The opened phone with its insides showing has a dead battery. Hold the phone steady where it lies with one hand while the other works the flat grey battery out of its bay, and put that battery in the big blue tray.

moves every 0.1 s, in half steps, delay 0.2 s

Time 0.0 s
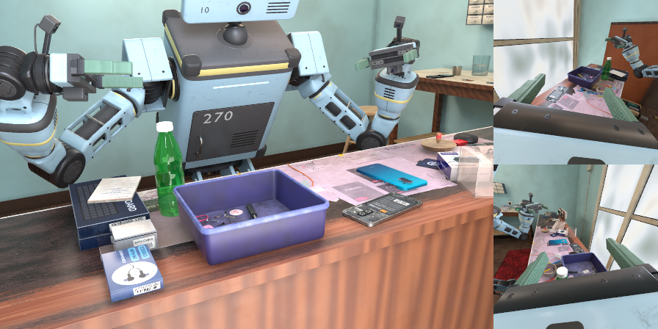C519 R448523442599507509510469405110e384575488 L580528521444507417419519556110e600597591

hold
Le510494520
Le523484550
Le529474567
L502500501e528468571
Le527464569
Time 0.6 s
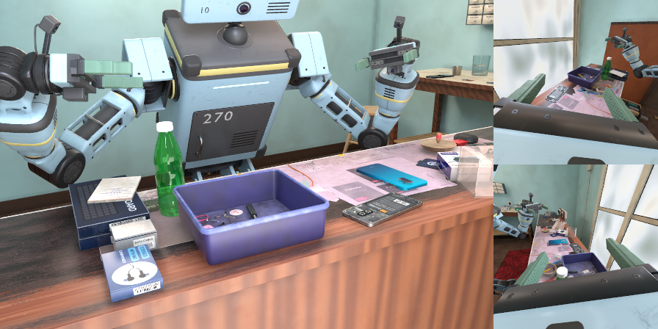C519 R448523442599507509510469405110e384575488 L580528520444507417419519556110e602595596

Le526462566
Le523458563
L502500501e520454558
Le516458550
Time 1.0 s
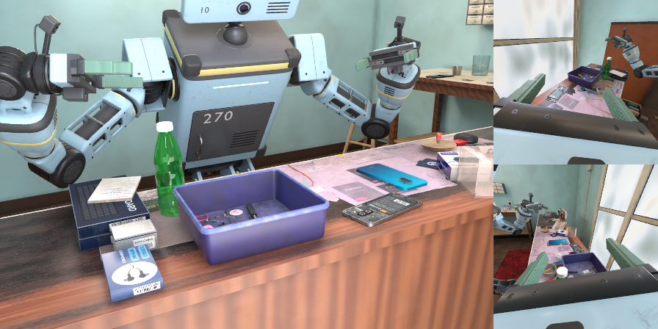C519 R448523442599507509510469405110e384575488 L580528520444507417419519556110e608587611

Le510470533
hold
hold
hold
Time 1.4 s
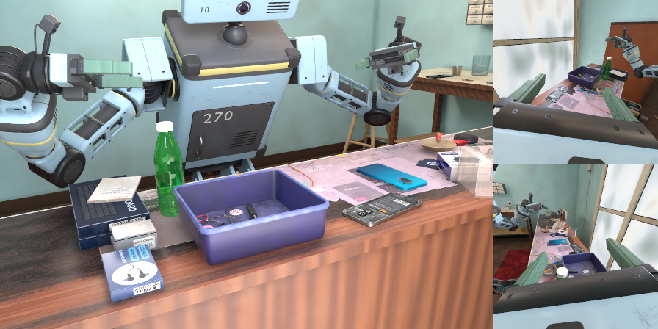C519 R448523442599507509510469406110e384575488 L580528521444507417420519556110e612578621

Re488494504
Re464480513
Re449468520
R498502499e448462522
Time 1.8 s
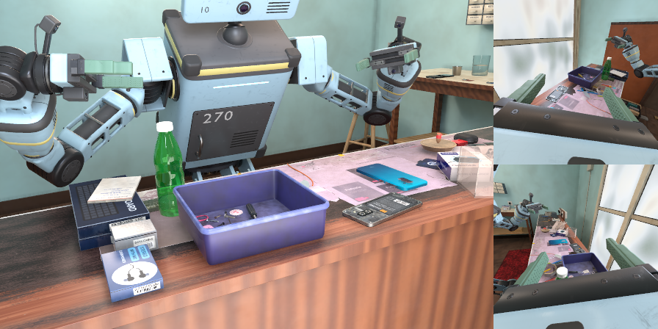C519 R449523442599507509511469406110e383574489 L580528520444507417420519556110e612578621

Re450458523
Re454456522
Re459454520
Re464452519
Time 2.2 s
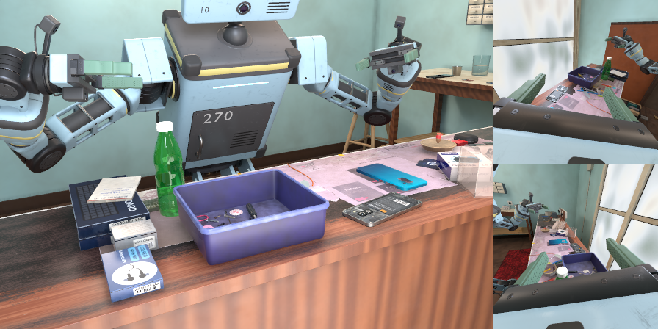C519 R448523442599507509511469406110e372566493 L580528521444507417420519556110e612578621

R499502497e468454519
Re473454516
R498500499502502501500e478460514
Re480460514
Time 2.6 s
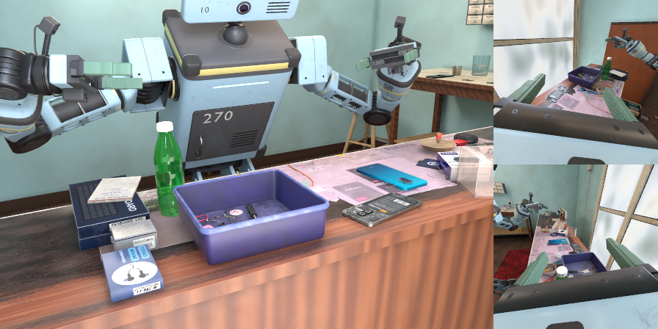C519 R449523442599507509511469406110e364556497 L580528521444507417420519556110e612578621

R500502500500500500500e486464510
Re488468511
Re491472507
Re494480506
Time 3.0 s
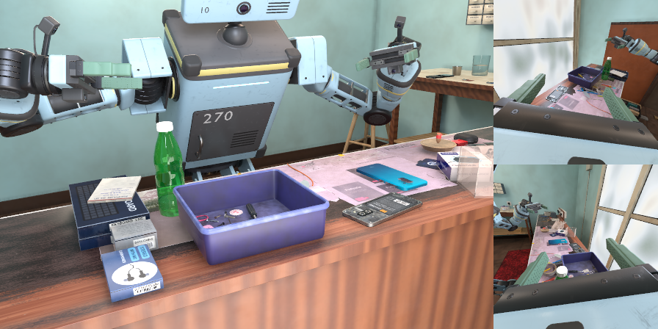C519 R448523442599507509511469406110e360547500 L580528521444507417420519556110e612578621

Re494480506
hold
R498500499e494484504
Re494482504
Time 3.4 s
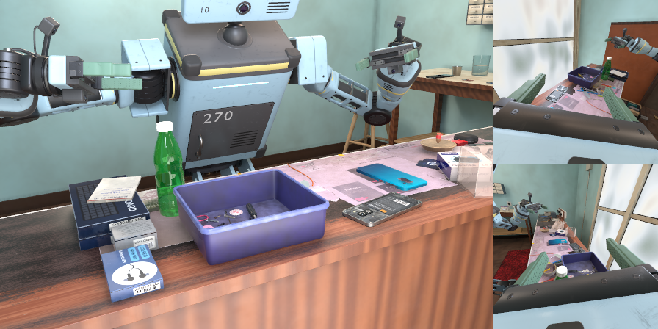C519 R449523442599507509511469406110e359542501 L580528521444507417420519556110e612578621

hold
Re496490501
hold
Re496490505
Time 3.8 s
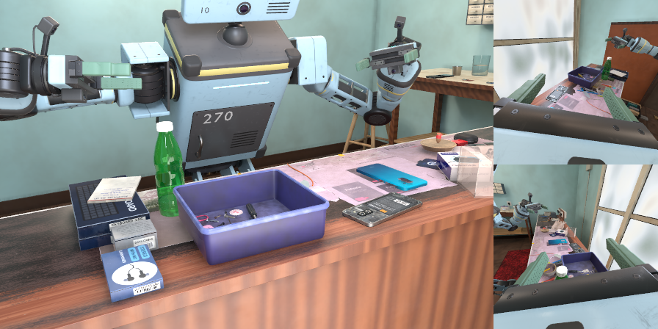C519 R448523442599507509511469406110e358539502 L580528521444507417420519556110e612578621

Re496488505
hold
hold
hold
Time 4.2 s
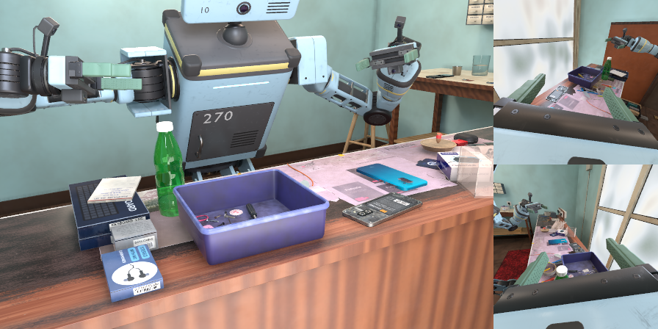C519 R448523442599507509511469406110e358537503 L580528521444507417420519556110e612578621

hold
R521498507508502513460 L498520476507496498460
R543496515518504527460 L496540450516492497460
R561498525525506536460 L496552433520488496460
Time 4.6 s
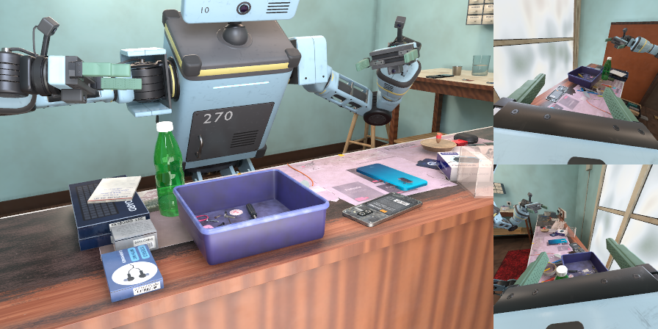C519 R448523442599507509511469406110e358536503 L580528521444507417420519556110e612578621

R571504533527508543460 L495560422522486497460e524466462
R575512539528510546461 L495562416522486497460e513500426
R578522544528514548500e542460459 L495562411522488497460e507512412
R578530548526518547500e545456461 L493564411522486497460
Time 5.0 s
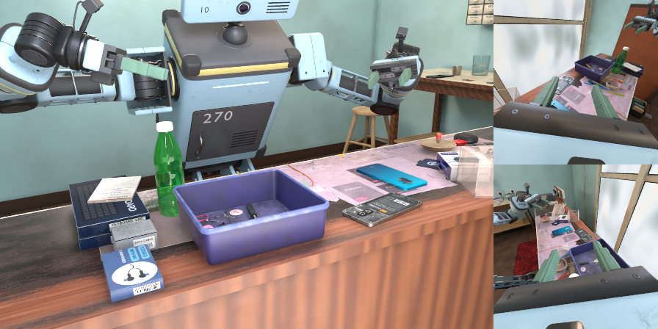C519 R463523448593536508512491401057e362533497 L578540504452522415415512551056e617569617

R575534552527520545500e552452461 L493562411522484497466
R570542554525522545500e561452460 L492562413522484497500
R566548553520524545500 L492564413523484495500
R562556553518524545500 L494566413523482495500
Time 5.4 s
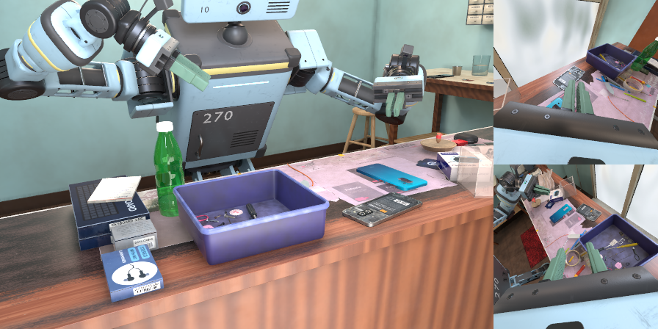C519 R480530459576565506497514401040e372524488 L577554485461537416410506544000e617572598

R558560552517526542500e583466461 L495568416525480496500
R552564552515528541500e588470465 L495574422527478495500
R546570550513530543500 L495578430529476495500
R540574550509530541500 L498568451521480495500
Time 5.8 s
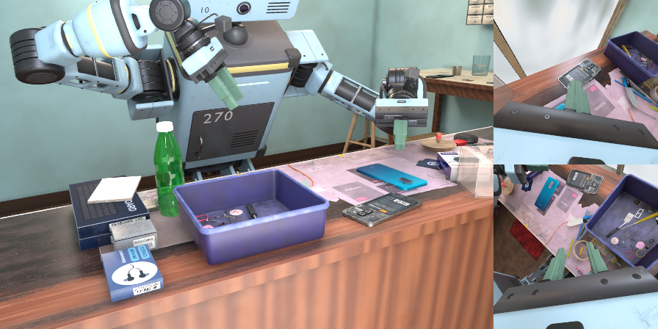C519 R494543471551586504472521406040e389514479 L576569466474553419405502532000e611576577

R534580548507530541500 L498552474512488496500
R525584545505532540500 L499528491
R518588540501532539500e597484494 L497510497
R512594534500526532500e586496496
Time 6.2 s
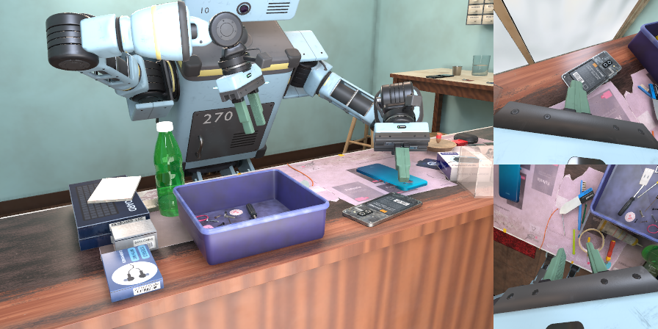C519 R502560482522597502446514417040e410508474 L576581457485564425402501521000e605578566

R505592529500518525500
R501576522502510513500
R500552513501504504500
R500528506
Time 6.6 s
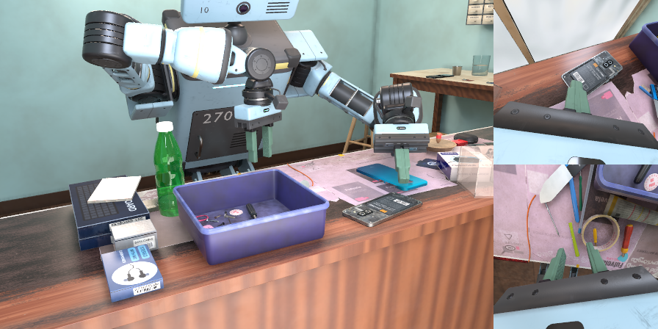C519 R504580489500600500431500428040e429507473 L576582457485564425402501521000e605578565

hold
hold
hold
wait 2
R503500497
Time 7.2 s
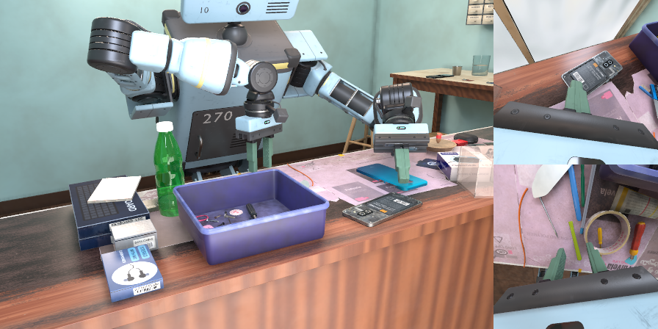C519 R504585491499600500430499429040e432511472 L576582457485564425402501521000e605578565

hold
hold
L488518498501500503500
L480532497
L477542498503502503500
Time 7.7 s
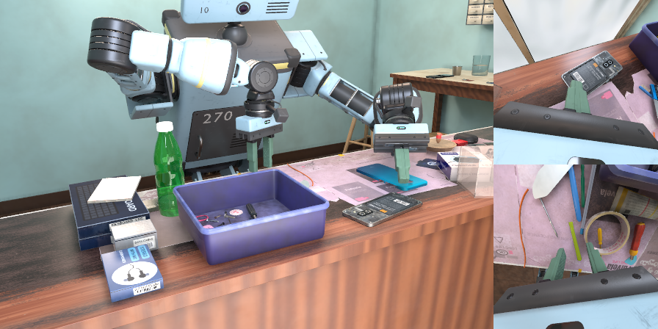C519 R504585490499600500430500429040e432511472 L576582457485564425402501520000e605578565

L505502498500500500500
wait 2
L503502497
hold
L503504497
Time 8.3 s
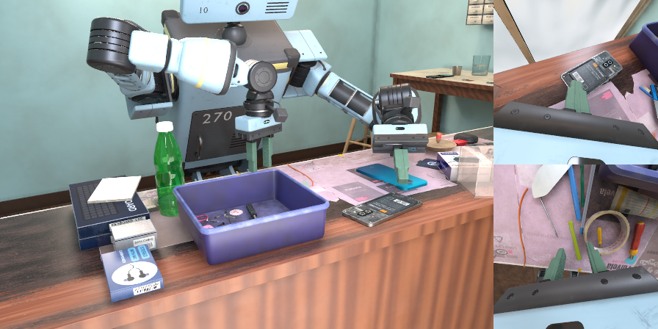C519 R504584491500600500430500429040e432511472 L576582457486564424402501520000e605579565

Le509488503
hold
Le511486504
hold
hold
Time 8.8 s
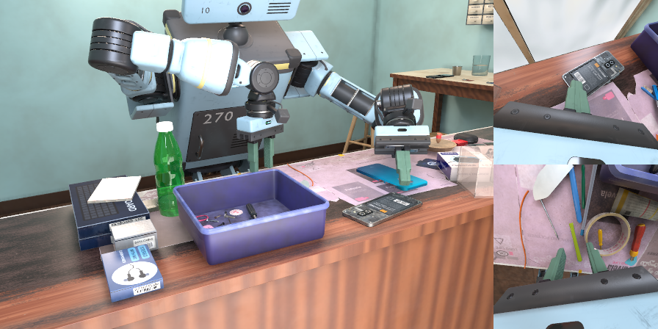C519 R505585490499600500430499429040e432511472 L576583456485564425402501520000e606577566

hold
hold
L500498500e506490502
Le518472504
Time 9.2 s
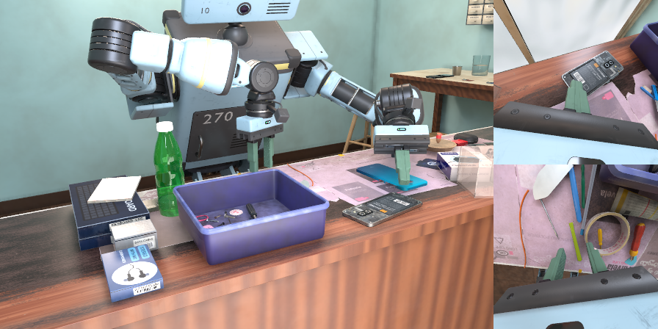C519 R504585490499600500430499429040e432511472 L576582456485564424402501520000e607576566

Le525456507
Le525452507
Le523452506
Le521452505
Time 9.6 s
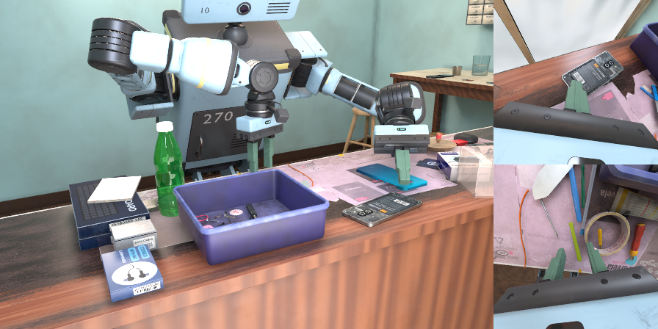C519 R504585490499600500430499429040e432511472 L576582456485564425402501520000e610570567

Le518452504
L502498501e514454503
Le512454502
L500500500498500499500e511450500
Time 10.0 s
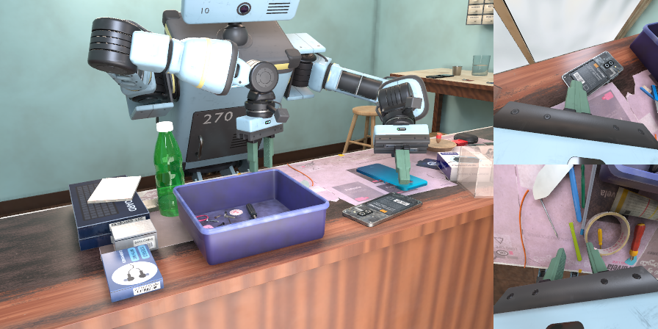C519 R504585490499600500430499429040e432511472 L576582456485564425402501520000e615560568

L500500500e509452499
Le505454498
Le503454497
Le501454496
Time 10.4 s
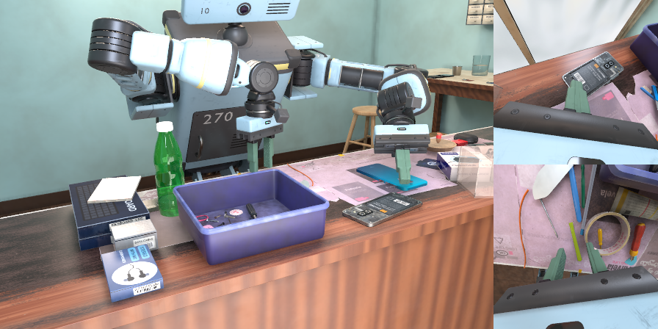C519 R504585490499600500430499429040e432511472 L576582456486564424402501520000e617549568

L500500500
hold
hold
hold
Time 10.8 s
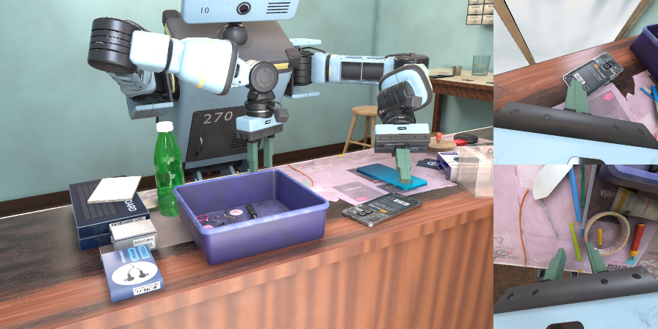C519 R504585490499600500430500429040e432510472 L576582456485564424402501520000e617541567

L487514502502502501500
L476526502e495506490
L482528502501500503500
L496522501
L502514501
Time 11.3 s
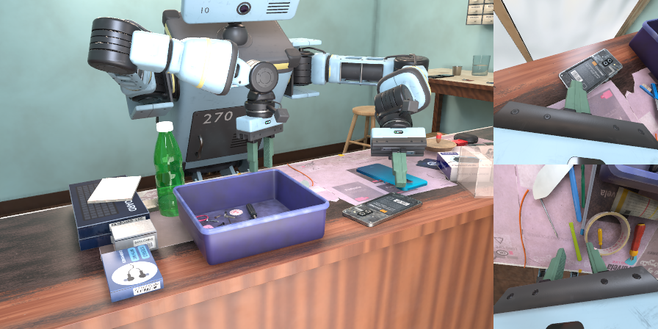C519 R504585490499600500430499429040e432511472 L573585457485564425402501521000e617542566

hold
L500500500
hold
hold
L500506500
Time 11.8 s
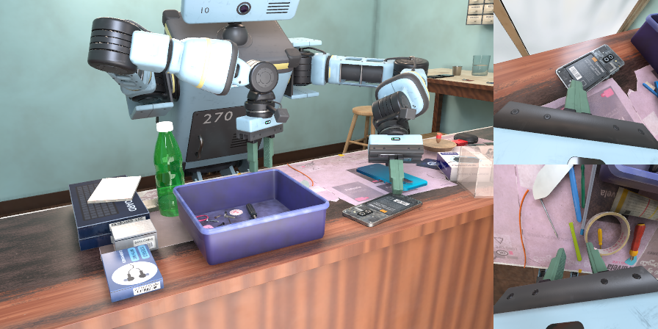C519 R504585490499600500430499429040e432511472 L573588457484564425402500520000e617543566

L500512500
L500514500
L500520500503500499500
L502524501
L501528503
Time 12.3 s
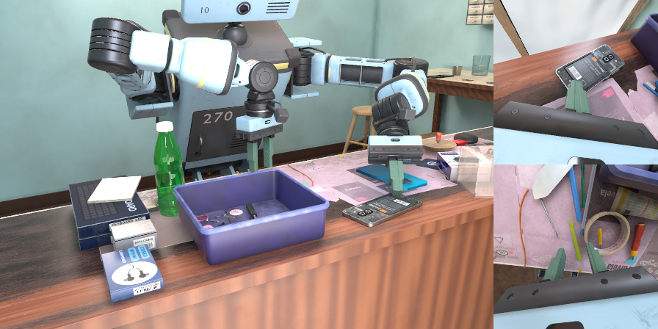C519 R504585490499600500430499429040e432510472 L573589457484563424402500521000e617544566

hold
hold
hold
R503502499500500500478 L501530503
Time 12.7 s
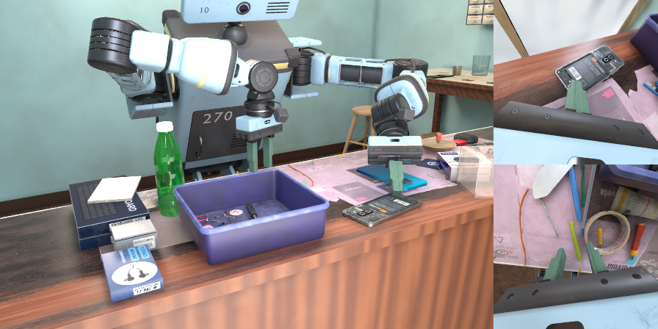C519 R504585491499600500430499429040e432511472 L572589456484562424402501521000e617544566

R503506497 L501532503
R503512497
R501512496
R501512496501502498500
R501512498
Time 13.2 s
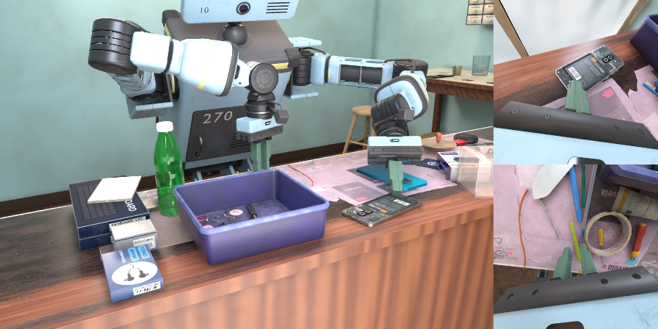C519 R504586490500600500430499429018e433511471 L572589456484562423402501521000e617545566

R501512498
R503512499
R503512499
R501512498
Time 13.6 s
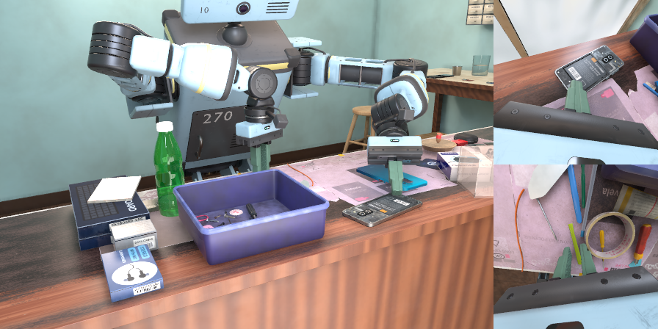C519 R504588490500600500429500429018e432513471 L572589456484562423402501521000e617545566

R501512498
R501512498
R503514499
R501514496
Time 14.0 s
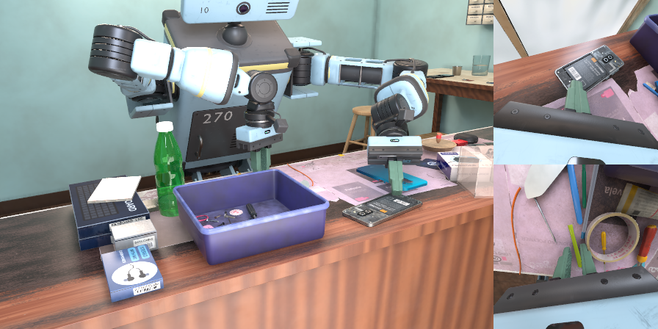C519 R504591490501600500429500429018e433514471 L572589456484562423402501521000e617545566

R501512496
R501512498
R501502498
hold
